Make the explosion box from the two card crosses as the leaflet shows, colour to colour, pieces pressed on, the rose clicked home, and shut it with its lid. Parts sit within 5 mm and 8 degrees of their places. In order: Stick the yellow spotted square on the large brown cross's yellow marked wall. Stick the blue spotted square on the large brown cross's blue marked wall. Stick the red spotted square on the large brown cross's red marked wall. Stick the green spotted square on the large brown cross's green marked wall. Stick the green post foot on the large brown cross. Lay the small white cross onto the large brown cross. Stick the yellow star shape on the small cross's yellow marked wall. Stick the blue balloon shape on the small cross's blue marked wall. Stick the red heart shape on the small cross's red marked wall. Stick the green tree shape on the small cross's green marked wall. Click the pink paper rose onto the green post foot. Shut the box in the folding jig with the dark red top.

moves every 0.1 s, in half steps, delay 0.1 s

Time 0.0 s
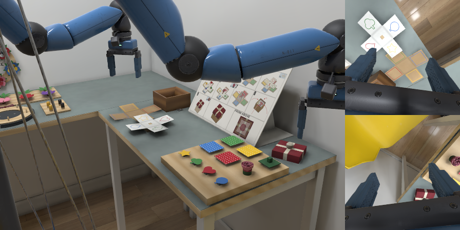C522 R586590425500600500405500532094e506540426 L454581548500600500405500532094e395537496

hold
B501501498
B505505494
B510510489
B515514483
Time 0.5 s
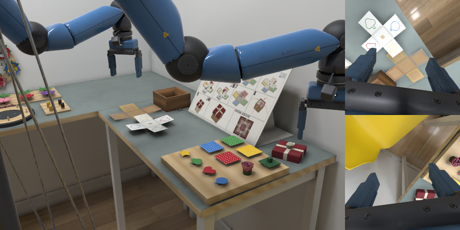C522 R585590424500600500406500533094e506540426 L455581549500600500406500533094e395537497

B520518477
L498502505 B524522473
B528526468
B531529464
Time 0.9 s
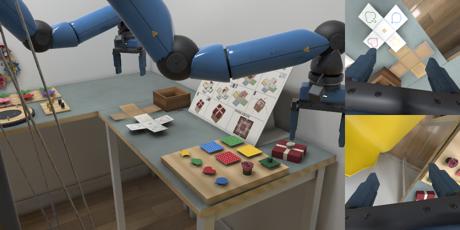C522 R579590422500600500408500540094e501540429 L459581557500600500408500540094e396537508

B533531462
B535532460
B537533458
B538533457
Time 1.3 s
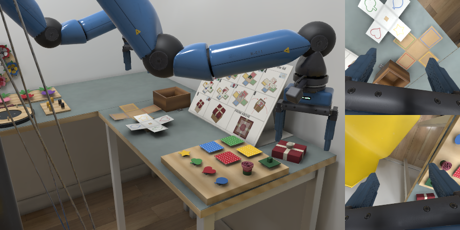C522 R570590420500600500414500551094e493540436 L466581567500600500414500551094e398537526

B537533457
B536533458
B534531461
B532529464
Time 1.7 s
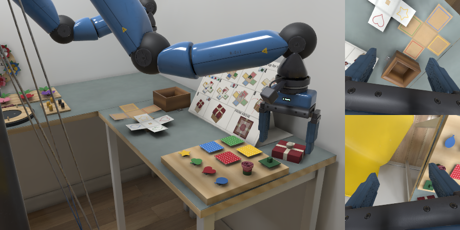C522 R560590418500600500421500562094e486540444 L476582578500600500421500562094e403537546

B529527467
B525524470
B521519475
B517515481
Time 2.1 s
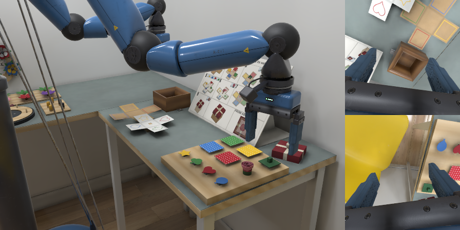C522 R552590418500600500427500568094e480540451 L484582585500600500427500569094e409537561

B512511486
B507507491
hold
hold
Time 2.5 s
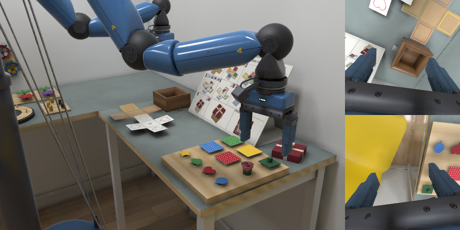C522 R549590418500600500430500572094e479540454 L488582588500600500430500572094e412537568

hold
R499506498e500506500 L499506498e500506500
R501520502e500522500 L501522502e500522500
R501536502e500536500 L501538502e500536500
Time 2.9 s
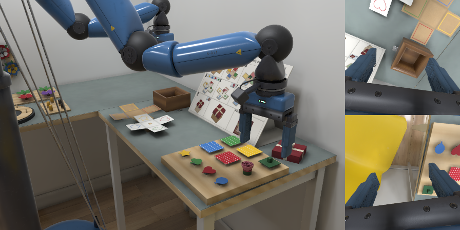C522 R549591417500600500430500572094e478541454 L488582587500600500430500572094e412537568

R501544502e500542500 L501544502e500542500
R500544500e500542500 L500544500e500542500
R499538498e500542500 L499536498e500540500
R497522499e500530500 L499520498e500530500
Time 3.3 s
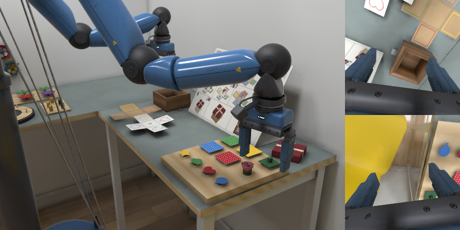C522 R549600418500600500430500572094e478549454 L488592588500600500430500572094e412546568

hold
hold
hold
L498502501
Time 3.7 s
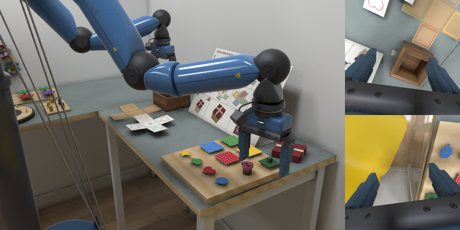C522 R549603418500600500430500572094e478553454 L488594587500600500430500572094e412550568

hold
R502502510500502500480 L489502504
R503506531500504500500 L466504513500498500500
R505512558500506500500 L437506527500496500500
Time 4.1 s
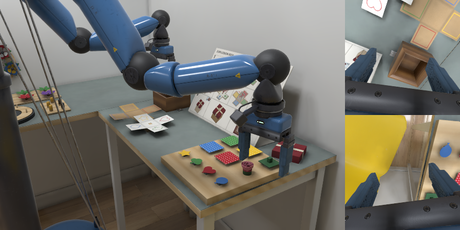C522 R549604419500600500431500572094e478553455 L486594588500600500430500572094e411550568

R510518586500510500500 L410510539500494500500
R510520603500512500500 L395512543500492500500
R510522608500512500500 L391514545500492500500
R512522607500512500500 L391518545500492500500
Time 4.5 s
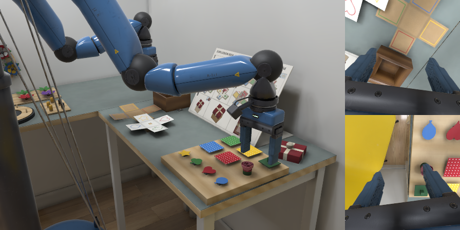C522 R551608439500600500437500578074e476556462 L466597597501600500427500568094e397558568

R514524608502512499500 L391522545501492502500
R512524607502514499500 L391522545501492502500
R512524607502514499500 L391518545501492502500
R512522603500512500500 L391514545501492502500
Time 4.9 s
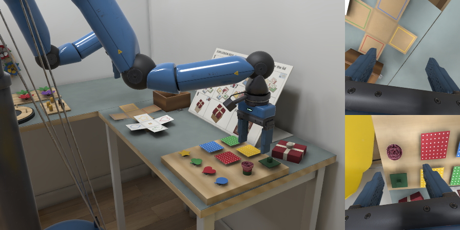C522 R554613463500600500445500584074e475558471 L442601606501600500423500564094e379565566

R511522594500510500500 L392510547501492502500
R509524574502508499500 L392508547500492500500
R505526545502506499500 L391506545500492500500
R501520519 L391504545501492502500
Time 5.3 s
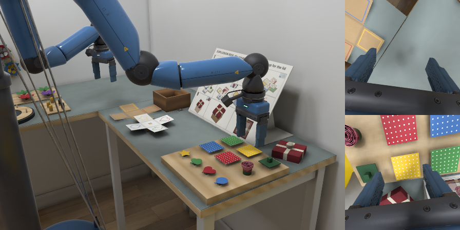C522 R556619482499600500452500587074e477557478 L418603617501600500419501559094e366567561

R500508504 L392506547501492504500
L393510546501492502500
R500500500 L399512544501494502500
L413510536501494502500
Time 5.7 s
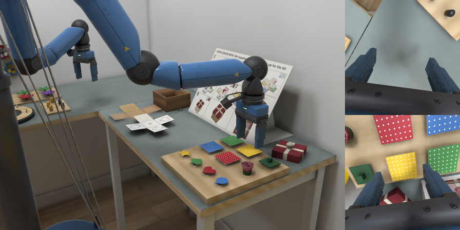C522 R556620483500600500452500588074e477557479 L394605626501600499416501554094e361567557

L439508526
L463504516501498502500
hold
L497500503
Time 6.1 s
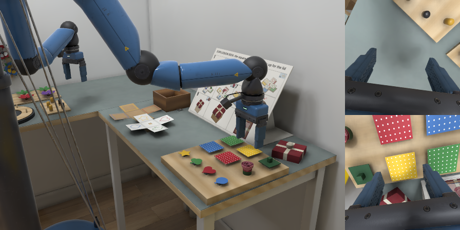C522 R556620483500600500452500588074e477557479 L383606631501600499415501552094e361567557

hold
hold
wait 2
L503500501
hold
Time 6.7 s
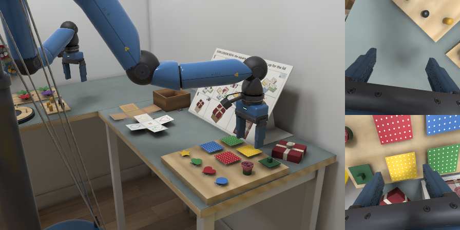C522 R556621483500600500452500588074e477557479 L382606631500600500414500552094e361567557

hold
hold
R500518500500500500493
R500536500
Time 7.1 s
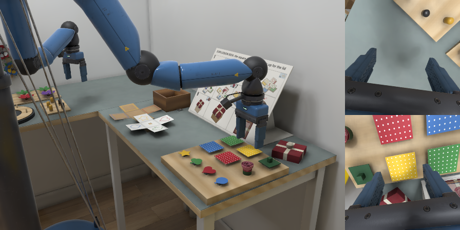C522 R557621483500600500452500588074e477557479 L383606631500600500414500552094e361567557

R500536500
R502526499
R500514500
R500504500
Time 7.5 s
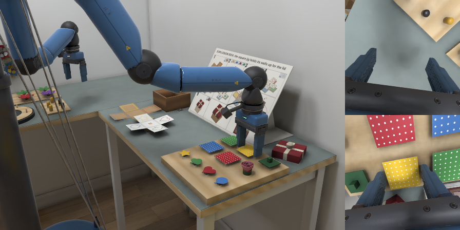C522 R557628483499600500452500588067e478557479 L383606631500600500414500552094e361567557

hold
hold
hold
hold
R500500500500500500497
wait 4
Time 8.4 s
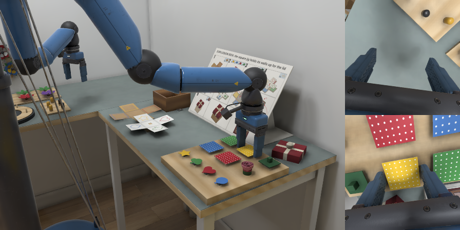C522 R557628483500600500452500588067e478557479 L383606631500600500414500552094e361567557

hold
R500498500500500500497
hold
R500500500500500500497
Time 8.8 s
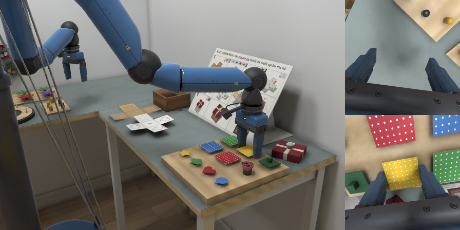C522 R557628483500600500452500588061e478556479 L383606631500600500414500552094e361567557

hold
hold
L500498500
hold
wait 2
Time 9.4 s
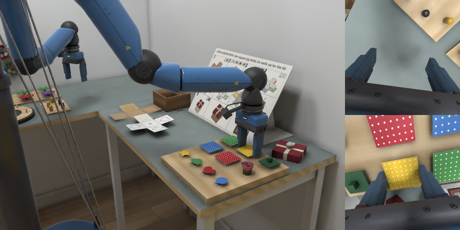C522 R557628483500600500452500588060e478556479 L383606631500600500414500552094e361567557

R498474501
R492450507
R469446536
R441460564
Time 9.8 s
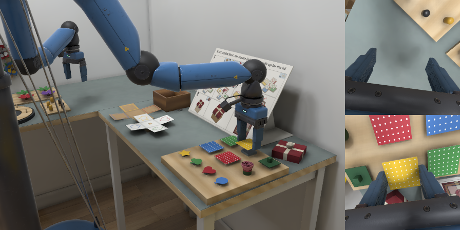C522 R556623484500600500452500588060e477557479 L383606631500600500414500552094e361567557

R426476580
R422492586
R420500587
R420502587
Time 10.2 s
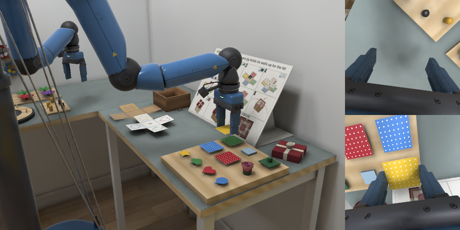C522 R542617500500600500452500588060e464563483 L383606631500600500414500552094e361567557

R420502587
R421502589
R419502590
R420500587
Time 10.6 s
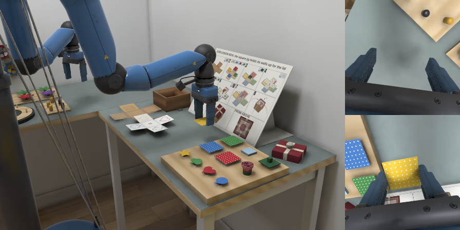C522 R525617519500600500452500588060e452565485 L383606631500600500414500552094e361567557

R420500587
R420502587503498501500
R420502587
R420500587
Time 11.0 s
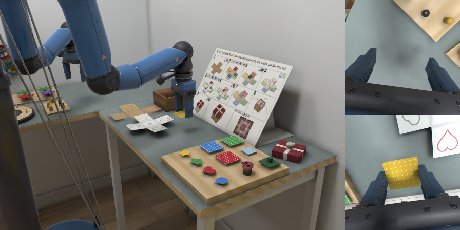C522 R505617541500600500451500587060e446566487 L383606631500600500414500552094e361567557

R421500589
R419500590
R419500590
R420500587
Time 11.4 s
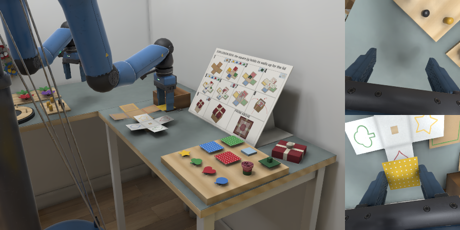C522 R490617558500600500451500587060e445566492 L383606631500600500414500552094e361567557

R420500587
R421500589
R421500589
R420500587
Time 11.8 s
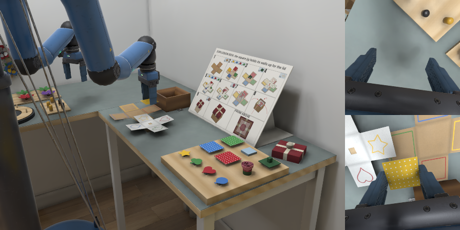C522 R471617579500600500451500587060e444563502 L383606631500600500414500552094e361567557

R420500587500498500500
R420500587
R427508582
R437518570
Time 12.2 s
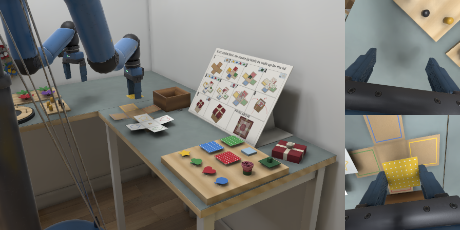C522 R453618598501600499451501587060e442558517 L383606631500600500414500552094e361567557

R461530543
R485534517
R496522501
R500506500
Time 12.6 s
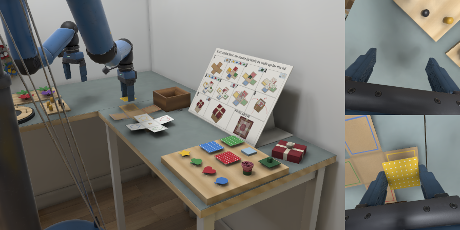C522 R446624606501600499451501587060e439552528 L383606632500600500414500552094e361567557

hold
hold
hold
hold
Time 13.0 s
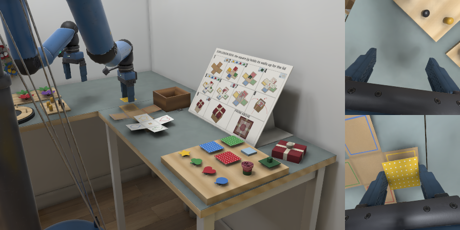C522 R446624606500600500451500587060e439552528 L383606631500600500414500552094e361567557

hold
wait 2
R501516502
R503532501
R502538499
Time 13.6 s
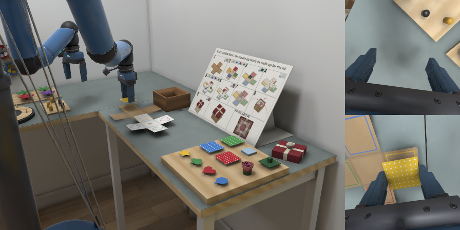C522 R446625606500600500451500587060e439552528 L383606631500600500414500552094e361567557

R499538498
R500528500
R500516500
R500508500
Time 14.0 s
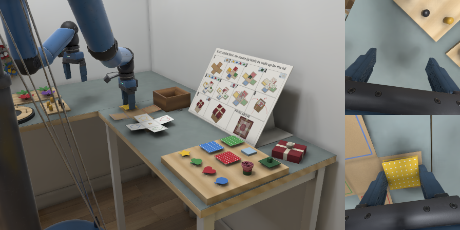C522 R447634606500600500451500587060e440550531 L383606631500600500414500552094e361567557

hold
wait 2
R499500498500500500505
hold
hold
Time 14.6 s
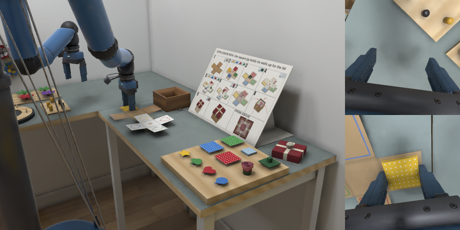C522 R447635606500600500451500587060e440549531 L383606631500600500414500552094e361567557

hold
hold
hold
R500494500
R500484500
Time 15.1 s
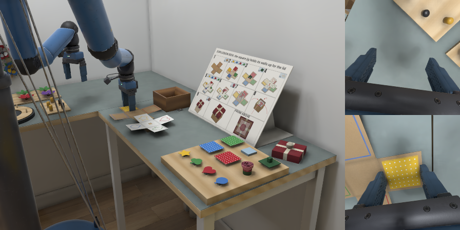C522 R447635606500600500451500587065e440550531 L383606631500600500414500552094e361567557

R500482500
hold
R500496500
R500498500
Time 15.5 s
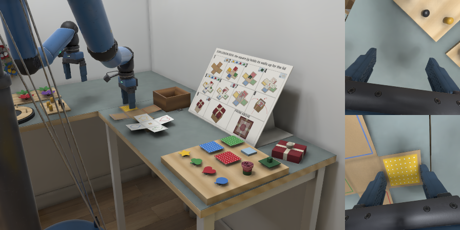C522 R447632606500600500451500587065e440550530 L383606631500600500414500552094e361567557

hold
R500500500500500500460
hold
hold
hold
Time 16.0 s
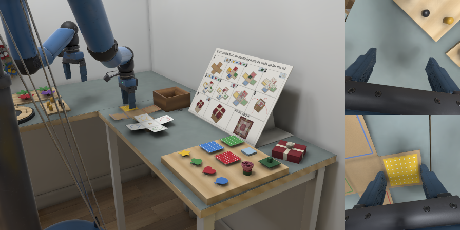C522 R447632606500600500451500587065e440550530 L383606631500600500414500552094e361567557

hold
hold
hold
hold
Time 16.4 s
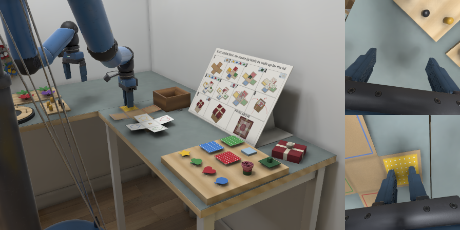C522 R447632606500600500451500587025e440550530 L383606631500600500414500552094e361567557

R500504500
R500514500
R500518500
R500516500
R500500500
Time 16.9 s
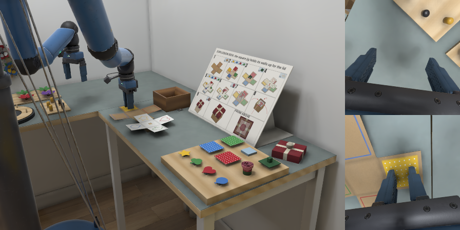C522 R447634606500600500451500587025e440549531 L383606631500600500414500552094e361567557

R501478497
R499472498
R499484498
hold
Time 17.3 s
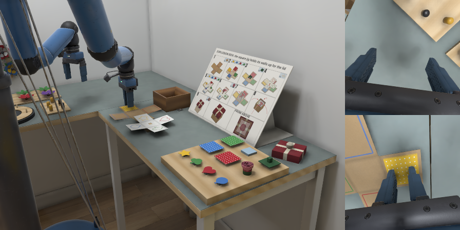C522 R447632606500600500451500587025e440551529 L383606631500600500414500552094e361567557

hold
hold
R501474502500500500540
R505446496500500500540
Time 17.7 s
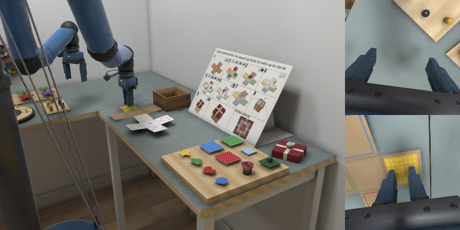C522 R447630606500600500451500587025e440551529 L383606631500600500414500552094e361567557

R525438471500500500540
R549444444500500500540
R565466425498500501527
R574490415
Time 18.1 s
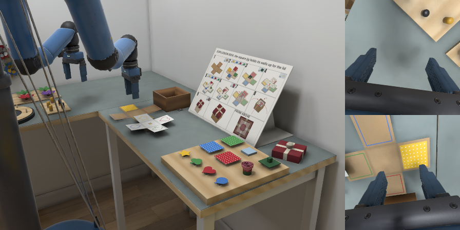C522 R454618598500600501451499587068e441556521 L383606631500600500414500552094e361567557

R579500411 L500500500
R579500411
R577500412500502500500
R577502412
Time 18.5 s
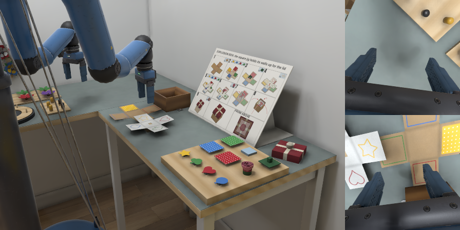C522 R471617579500600500451499587074e444562506 L383606631500600500414500552094e361567557

R579502411
R579500411
R578500414
R578502414
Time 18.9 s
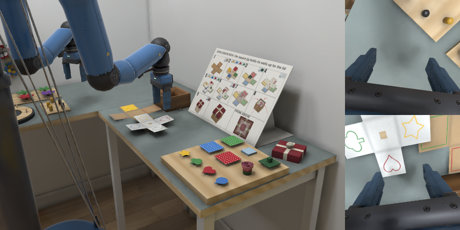C522 R488617560499600501451499587074e445565494 L383606631500600500414500552094e361567557

R579502411
R578500409
R579500411
R579500411
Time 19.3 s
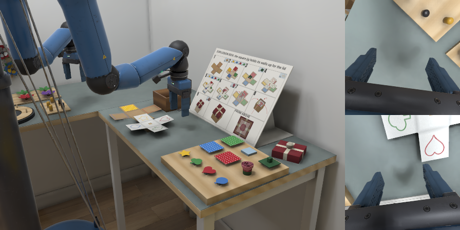C522 R505617541499600501451499587074e446566488 L383606631500600500414500552094e361567557

R580500413
R578500414
R580500413
R579502411
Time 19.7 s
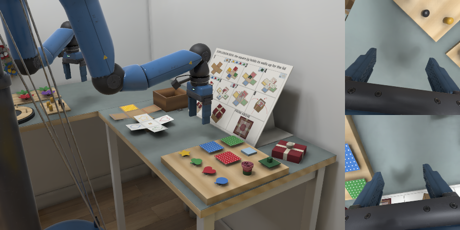C522 R522617522499600501451499587074e451566486 L383606631500600500414500552094e361567557

R579500411
R579500411
R579500411
R578500414497502499500
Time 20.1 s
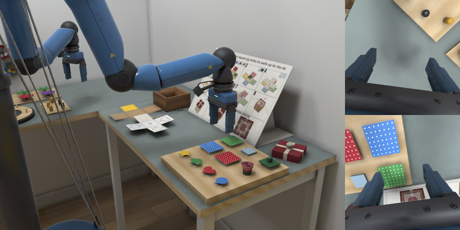C522 R537617505499600501451499587074e461563484 L383606631500600500414500552094e361567557

R575500417
R567502424
R546512448
R525518471
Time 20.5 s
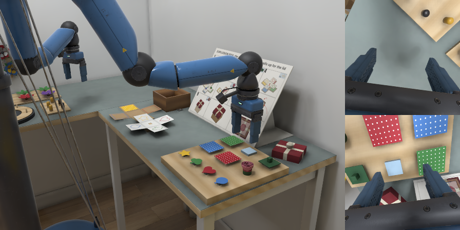C522 R555618485499600500452499588074e474558480 L383606631500600500414500552094e361567557

R511512489
hold
hold
hold
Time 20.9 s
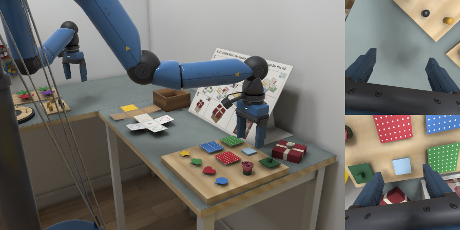C522 R557620483500600500452500588074e477557479 L383606631500600500414500552094e361567557

hold
hold
R499500498
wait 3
R484488504
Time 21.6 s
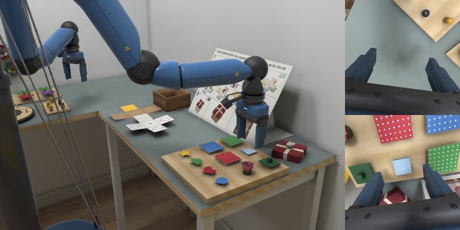C522 R557620483500600500452500588074e477557479 L383606631500600500414500552094e361567557

R463480510
R428484519
R401492528
R396500530
